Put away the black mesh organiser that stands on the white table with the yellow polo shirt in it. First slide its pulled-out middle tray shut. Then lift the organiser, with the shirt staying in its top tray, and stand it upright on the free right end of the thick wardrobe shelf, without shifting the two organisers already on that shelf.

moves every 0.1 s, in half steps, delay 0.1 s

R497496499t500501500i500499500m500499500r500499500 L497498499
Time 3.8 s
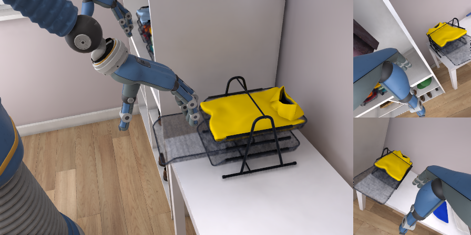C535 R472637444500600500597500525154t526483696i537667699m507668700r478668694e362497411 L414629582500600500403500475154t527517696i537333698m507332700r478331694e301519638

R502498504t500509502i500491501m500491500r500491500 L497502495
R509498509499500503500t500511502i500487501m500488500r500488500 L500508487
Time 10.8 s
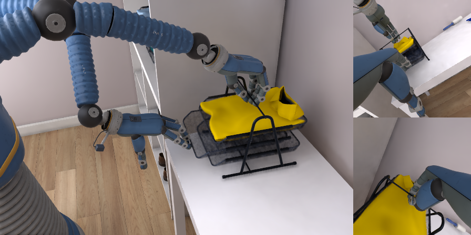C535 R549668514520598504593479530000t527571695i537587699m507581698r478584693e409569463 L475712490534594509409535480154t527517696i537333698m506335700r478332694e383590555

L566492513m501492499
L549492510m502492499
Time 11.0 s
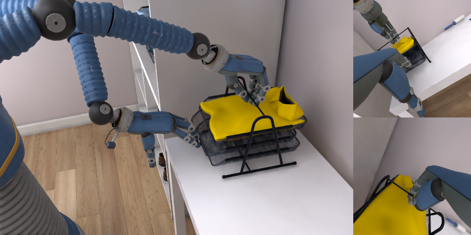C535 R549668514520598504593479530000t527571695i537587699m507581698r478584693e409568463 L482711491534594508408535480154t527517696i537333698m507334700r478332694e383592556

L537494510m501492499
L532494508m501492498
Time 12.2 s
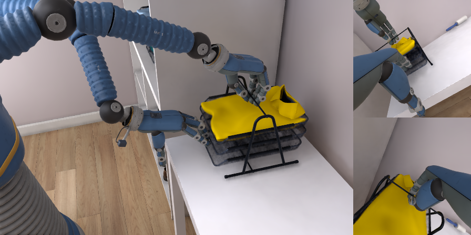C535 R549668514520598504593480530000t527572695i537588699m507581698r478584694e409568463 L488711492535593507409536481152t527514697i537337699m508336700r478335694e383593555

L450486499499504507500t500484501i500514500m500512500r500512500
L432484500498506510500t500486500i500512500m500513500r500512500
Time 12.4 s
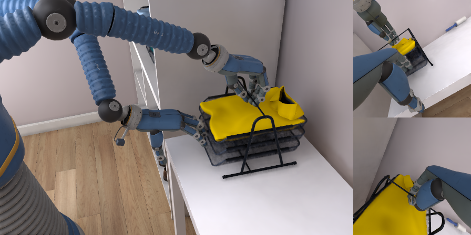C535 R548669514520598504593480530000t527572695i537587699m507581698r478583693e409568463 L484710492534594506408535482133t527504698i537347700m507344699r478344694e383591557

L426472510499506512500t500487500i500512500m500513500r500512500
L426460523498506513500t499486500i500513500m500512500r500512500
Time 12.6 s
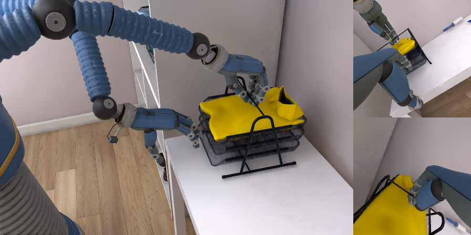C535 R548669514520598504593480530000t527572695i537587699m507581698r478583693e409568463 L478709493532595505407533484116t527495698i537355700m507352699r478352694e383586560

L433446540499504514500t500485500i500512500m500512500r500512500e490438566
L441432556500502516500i500510500m500512500r500512500e486434576
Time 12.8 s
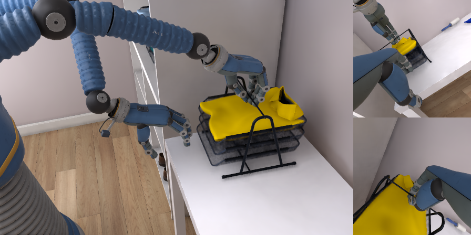C535 R548669514520598504593480530000t527572695i537587699m507581698r478583693e409568463 L473705494530595504406531485103t526489698i537362700m507358699r478357694e383583563

L454420572500502516500t500497500m500505500r500505500e478422582
L466410581498500517500t500498500i500503500m500505500r500505500e471416586
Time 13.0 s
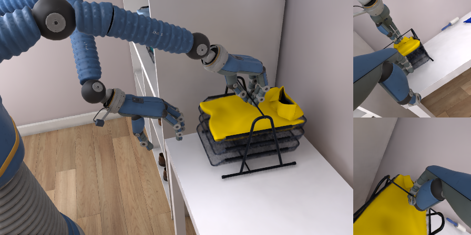C535 R548669514520598504593480529000t527572695i537587699m507581698r478583693e409568463 L467698501526597504405526486088t527482698i537369700m507366699r478366694e381573573

R494488501 L480404590498500517500t500498500i500502500m500501500e463414588
R493484499 L488402592498500517500t500487500i500507500m500504500e458420583
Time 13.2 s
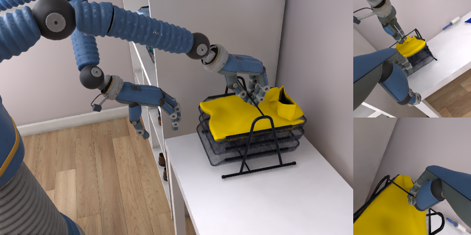C535 R548669514520598504593480529000t527572695i537587699m507581698r478583693e409568463 L465690509522598503404522485087t527481698i537370700m507368699r478368694e377564582

R493480499 L498400594500500516500t500496500i500503500m500501500e455426578
R493474499 L504398593500498516500t500503500i500498500m500502500e453434570
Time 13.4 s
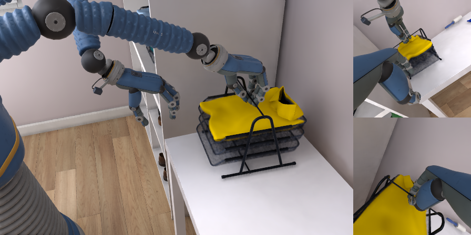C535 R548668514520598504593480529000t527572695i537587699m507581698r478583693e408568463 L465683515518598502403519486078t527475698i537373700m507369699r478368694e375560586

R493468499 L512396591499498514500
R495462498 L518396590499500514500
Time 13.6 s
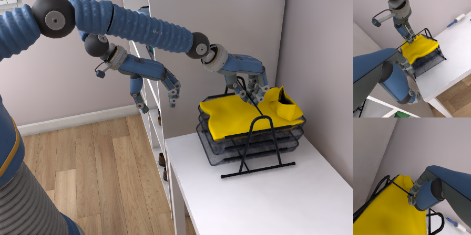C535 R548668514520598504593480529000t527571695i537587699m507581698r478583693e408566463 L466673525513599501402513485083t527479698i537370700m507370699r478368694e368550596

R493456499 L525396586499500512500
R493456499 L532398581499500512500e471474538
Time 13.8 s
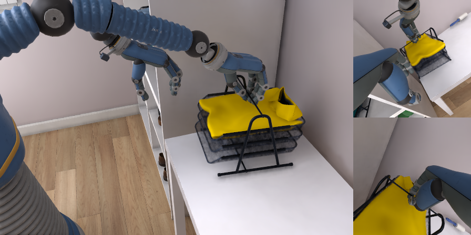C535 R548665514520598504593480529000t527571695i537587699m507581698r479582693e408565463 L468664533508600501401508486085t527480698i537370700m507370699r478368694e363544601

R491454500 L536404567500500509500e482490530
R493458499 L539412556500502509500e492502520
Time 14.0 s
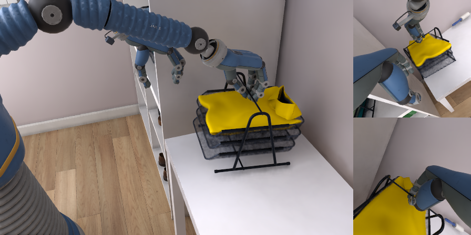C535 R547663514520598504593479529000t527571695i537587699m507581698r479582693e407563463 L472655540505600500401505486085t527481698i537370700m507370699r478368694e360542604

R495462498 L538426537499502507500e503512505
R494472497 L537438519500504504500e514518492
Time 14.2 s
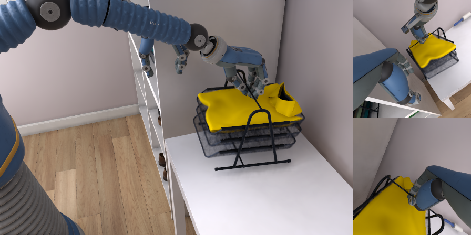C535 R547660514521598504593479529000t527571695i537587699m507581698r479582693e407561463 L475648544501600500401501487085t527481698i537370700m507370699r478368694e359541606

R492480498 L525458505501504502500
L512476498
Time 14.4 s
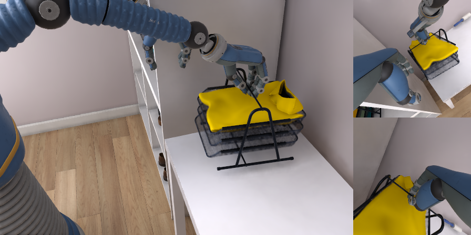C535 R547660514520598504593479529000t527571695i537587699m507581698r479582693e406560462 L478644545499600500401499488085t527481698i537370700m507370699r478368694e359542606

hold
hold
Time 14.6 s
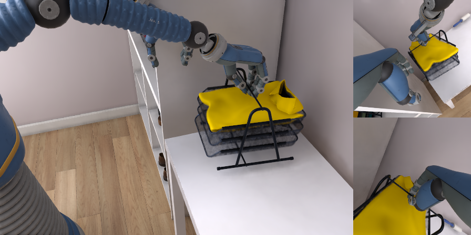C535 R547659514520598504593480529000t527571695i537587699m507581698r479582693e406560462 L479643544499600500401499489085t527481698i537370700m507370699r478368694e359541605

Rt503522491
hold
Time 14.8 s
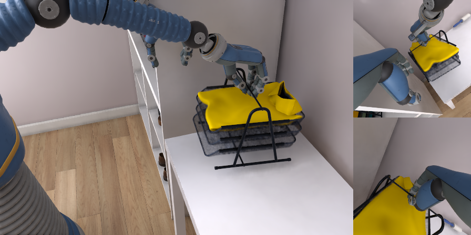C535 R547659514520598504593480529000t527571695i537587699m507581698r479582693e406560462 L479643544500600500401500489085t527481698i537370700m507370699r478368694e359541605

hold
Ri499483494
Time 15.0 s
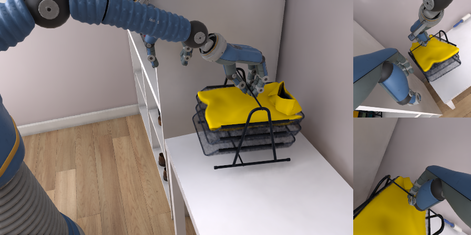C535 R547659514520598504593480529000t527571695i537587699m507581698r479582693e406560462 L479643544500600500401500489085t527481698i537370700m507370699r478368694e359541605

hold
hold
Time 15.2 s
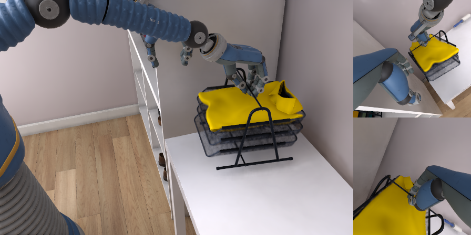C535 R547659514520598504593480529000t527571695i537587699m507581698r479582693e406560462 L479643544500600500401500489085t527481698i537370700m507370699r478368694e359541605

Rt503523490m501494498
Ri500483493
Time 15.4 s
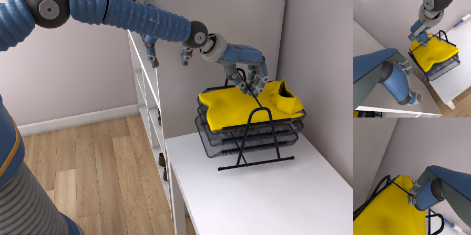C535 R547659514520598504593480529000t527571695i536587700m507580698r479582693e406560462 L479643544500600500401500489085t527481698i537370700m507370699r478368694e359541605

R488486495 Lt500492500i500508500m500507500r500508500
R474488489498500501500t503524490 Lt500488500i500512500m500512500r500512500
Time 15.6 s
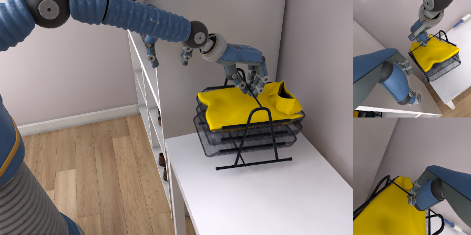C535 R547659514520598504593480529000t527570695i538586699m507580698r479582693e406560462 L479643544500600500401500489082t527479698i537371700m507371699r478370694e359541605

R462488484498500505500i498483493r500498499 Lt500488500i500512500m500512500r500512500
R459488479498500508500 Lt500490500i500512500m500512500r500512500
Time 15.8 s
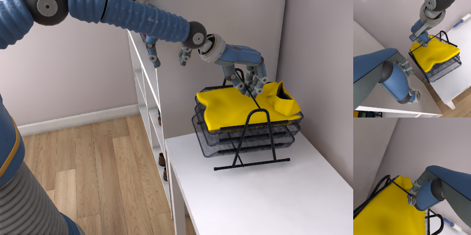C535 R544660513519598504594480529000t527570695i537586699m507580698r478583693e405556462 L479643544500600500401500489063t527470698i537381700m507381699r478379694e359541605

R456490473495500512500 Lt500491500i500505500m500505500r500505500
R446494470496500514500 Lt500498500i500505500m500505500r500505500
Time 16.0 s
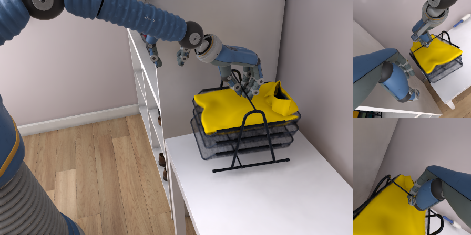C535 R541660511517599503594483529000t527570695i536586699m507580698r478582693e404553461 L479643544500600500401500489052t527465698i537387700m507387699r478385694e359541605

R431498469497498515500 Lt500498500r500503500
R424500468497498515500 Lm500501500
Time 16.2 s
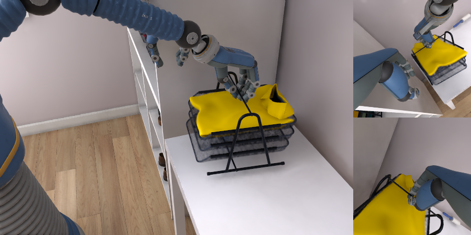C535 R535661508513599502595487530000t527570696i536586699m507580698r478582693e403548459 L479643544500600500401500489050t527464698i537388700m507388699r478387694e359541605

R429500470497498515500 Lt500489498i500506499m500502499
R445500473497500515500 Lt500498500i500502500m500501500
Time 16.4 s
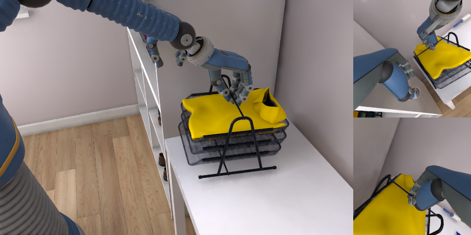C535 R528662505509600502595491530000t527570696i536586699m507580698r478583693e401543457 L479643544500600500401500489046t527461698i537390699m507389699r478388694e359541605

R457502478496500514500 L497496499t500490498i500506499m500504499
R459502483496500514500 Lt500504501i500497501m500500501
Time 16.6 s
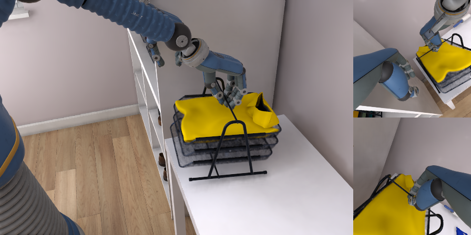C535 R524663502505600501595495530000t527570696i536586699m507580698r478583693e400541456 L479643544500600500401500489041t527458697i537392699m507390699r478388694e359541605

R464502487
R476500493
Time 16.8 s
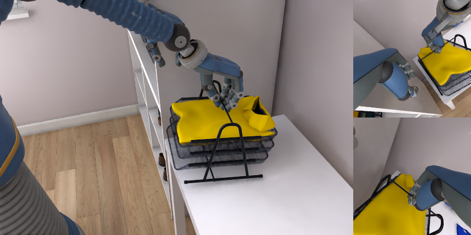C535 R521665501502600500595498530000t527570696i536586699m507580698r478583693e400540455 L479643544500600500401500489043t527459698i537390700m507390699r478388694e360541605

R487500498t503525489r500499500 L494496501i500499500
R493502499
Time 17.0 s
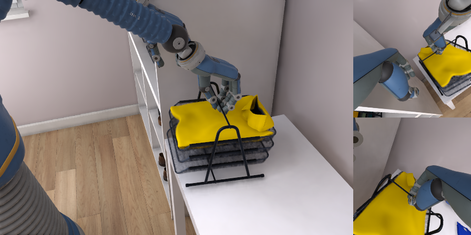C535 R519666501501600500595499530000t527570696i536586699m507580698r478583693e400540455 L479643544500600500401500489046t527461698i537389700m507390700r478388694e359541605

R493504499r500498499
R493504499
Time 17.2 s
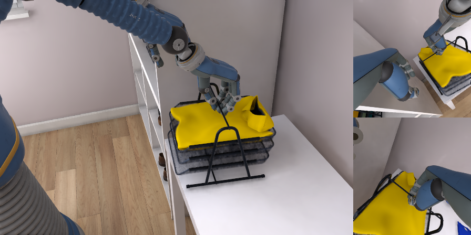C535 R519667501501600500595499530000t527570695i536586699m507580698r478583693e400541455 L479643544500600500401500489046t527461698i537390700m507390700r478388694e359541605

R493502499
hold
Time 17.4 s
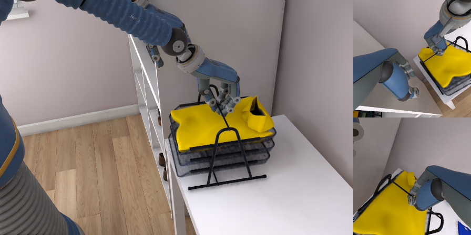C535 R519668501501600500595499530000t527570695i536586699m507580698r478582693e400541456 L479643544500600500401500489046t527461698i537390700m507390700r478388694e359541605

Rt503524490
hold
hold
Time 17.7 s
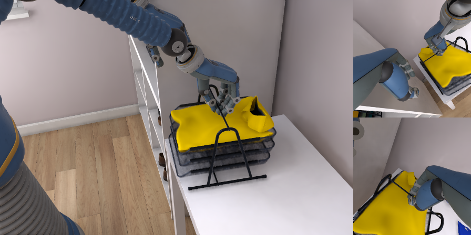C535 R519668501501600500595499530000t527571695i536587699m507580698r478582693e400541456 L479643544500600500401500489046t527461698i537390700m507390700r478388694e360541605

R498502501t502513495i500490496m500497498r500499500
R498500501t500501500i500499500m500499500r500499500
R500498500t500499500i500501500m500501500r500502500
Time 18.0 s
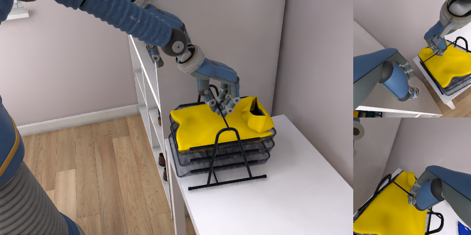C535 R519668501501600500595499530000t527570696i537587699m507580698r478582693e401541456 L479643544500600500401500489046t527461698i537390700m507390700r478388694e360541605

R501492502t500498500i500502500m500503500r500504500
R500480500501500502500t500497500i500503500m500504500r500505500
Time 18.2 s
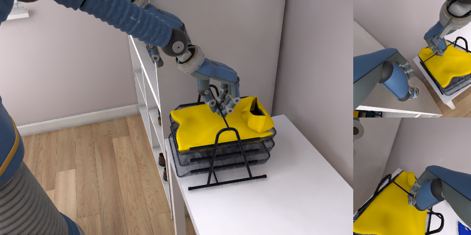C535 R519668501501600500595499530000t527569696i537589700m507580698r478583693e401542456 L479643544500600500401500489046t527461698i537390700m507390700r478388694e360541605

R498464501t500487501i500512501m500513501r500511500 L499498498
R497440499t500476501i500517500m500519501r500520500 L503500489
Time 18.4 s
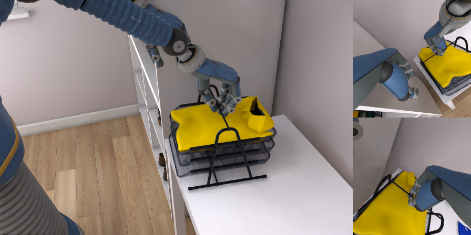C535 R519667501500600500595500530000t527565696i537591700m507584698r478586693e400541455 L479643544500600500401500489046t527461698i537390700m507390700r478388694e360541605

R496424497t500465501i500522500m500527501r500525501 L511502478501500497500
R496422488t500474500i500518499m500517499r500517500 L520506465502502495500
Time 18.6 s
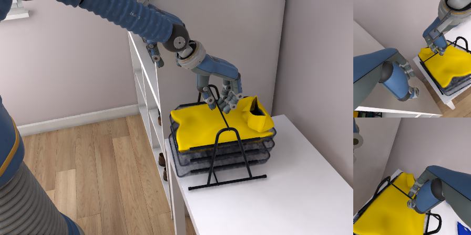C535 R519662501501600500595499530025t527550697i537603700m507597699r478600693e399537454 L480643543500600500401500489046t527461698i537390700m507390700r478388694e361542603

R495434478t500488500m500516500r500514500 L528510455502502490500e535532459
R497452456r500508500 L536514445502504490500
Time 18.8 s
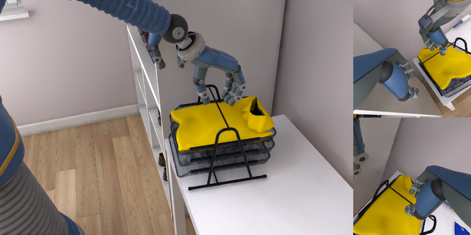C535 R519656501501600500595499530053t527533698i537613700m507610699r478611694e398536454 L481644541501600500401501489046t527461698i537390700m507390700r478388694e362542602

R498468436 L542518439501502488500
R497476409501502502500 L548518432502504487500
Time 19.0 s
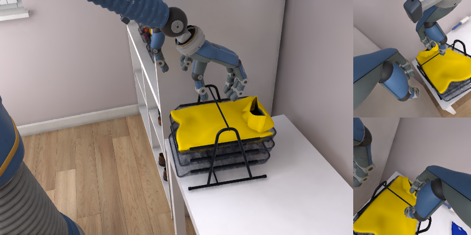C535 R519651496501600500595499530060t527531697i537618699m507617699r478618693e396531449 L486646535504600501401505490046t527461698i537390700m507390700r478388694e366545595

R496478391501504502500 L551518425502502487500e546548428
R496478382 L554518422501502486500
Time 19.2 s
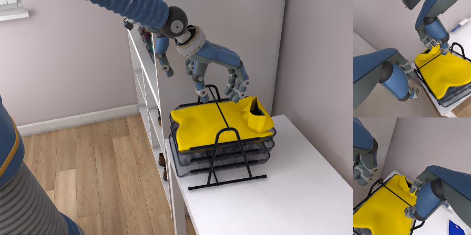C535 R519649488501600500595499530061t527531698i537618699m507618699r478618694e396528442 L490648529507600501401507491046t527461698i537390700m507390700r478388694e369548589

R495478380 L555518421501502486500
R497478379499504503500 L557518424500502487500
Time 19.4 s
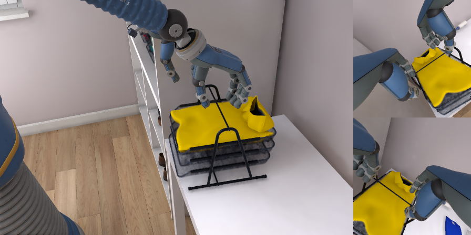C535 R519647477501600501596499529061t527531698i537618699m507618699r478618694e396526434 L496650522510599502401511492046t527461698i537390700m507390700r478388694e373551582

R496478382 L557516424501502488500
R496476382499504503500 L556514427501502488500e535574413
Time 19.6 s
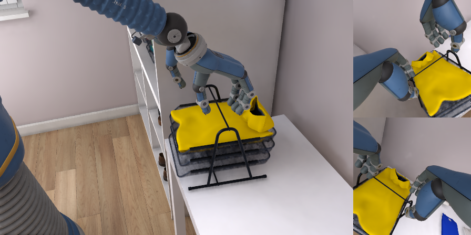C535 R519646465501600501596499528061t527531698i537618699m507618699r478618694e395524426 L502652515513599502401513493046t527461698i537390700m507390700r478388694e375555574

R495478385 L554514431501502488500e534580414
R498478390498504501500 L549512438501500488500e528580417
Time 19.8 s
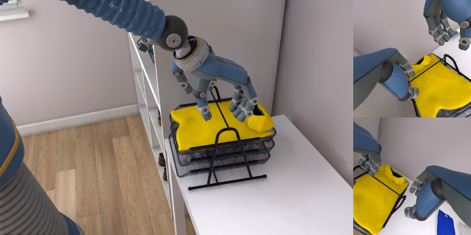C535 R519644455500600501596500527061t527531698i537618699m507618699r478618694e394522418 L507653508515599503401515493046t527461698i537390700m507390700r478388694e378561567

R498482402 L543508445
R495484423 L534506457500500491500
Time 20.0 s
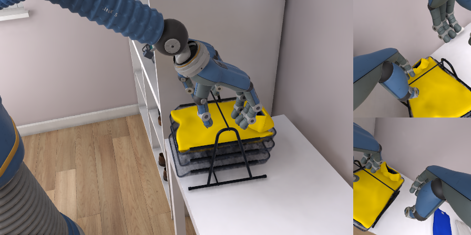C535 R519643445500600501597500526061t527531698i537618699m507618699r478618694e393522412 L512655502517599504402517494046t527461698i537390700m507390700r478388694e380566560

R494488446498502501500 L526504468
R496490475 L514500484
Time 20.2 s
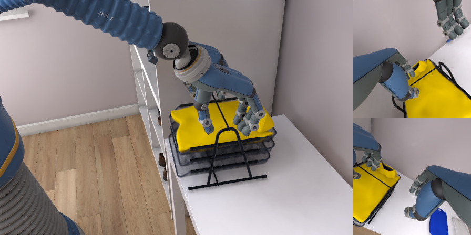C535 R519642437500600501597500526061t527531698i537618699m507618699r478618694e392522407 L515656498518598504402518494046t527461698i537390700m507390700r478388694e381570555

R496492493
R496494502498500501500
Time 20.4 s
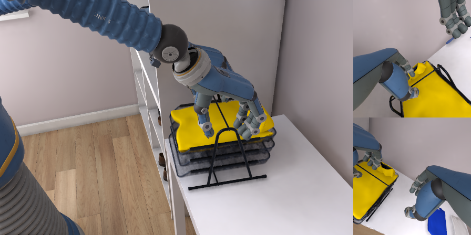C535 R519641435500600501597500525061t527531698i537618699m507618699r478618694e392522407 L517656496519598504402519494046t527461698i537390700m507390700r478388694e381571554

hold
hold
